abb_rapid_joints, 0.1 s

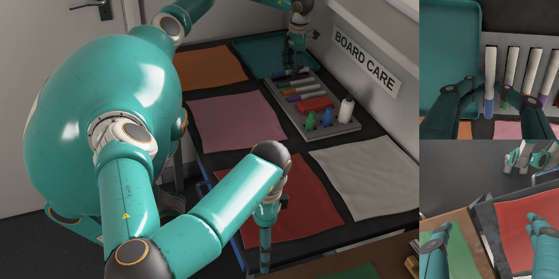R joints 88 102 -49 135 104 -86 -40, 370 -300 870, -1 0 -100, -13 99 0, 126, tips 0 -75 146, 12 74 147, -12 74 147. L joints 84 93 -51 102 -83 90 -36, 493 393 846, -1 0 -100, 37 -93 0, 13, tips 0 16 146, 12 -14 147, -12 -13 146. Torso joints 353. Base. Camera 306 -811 1622, -6 73 -68, 100 7 -1
T_ROB_R: MoveAbsJ [87.6,102.4,-49.3,134.8,104.1,-86.4,-39.6], vmax, fine, tool0;
T_ROB_R: g_MoveTo 126.1;
T_ROB_R: Set_thumb [0.0,-74.9,145.6];
T_ROB_R: Set_index [11.5,73.6,146.7];
T_ROB_R: Set_middle [-11.5,73.6,146.7];
T_ROB_L: MoveAbsJ [84.3,92.9,-51.0,102.2,-83.2,90.0,-35.7], vmax, fine, tool0;
T_ROB_L: g_MoveTo 12.6;
T_ROB_L: Set_thumb [0.0,16.1,145.5];
T_ROB_L: Set_index [11.5,-13.6,147.1];
T_ROB_L: Set_middle [-11.5,-13.4,146.3];
Set_torso [353.5];
Set_base [0.0,0.0,0.0];

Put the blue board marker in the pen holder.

T_ROB_L: MoveAbsJ [84.0,92.9,-51.1,102.3,-83.5,89.6,-35.6], vmax, fine, tool0;
T_ROB_L: g_MoveTo 0.3;
T_ROB_L: Set_thumb [0.0,2.6,140.0];
T_ROB_L: Set_index [11.5,-2.5,143.1];
T_ROB_L: Set_middle [-11.5,-5.0,143.2];
Set_base [0.2,0.1,0.0];
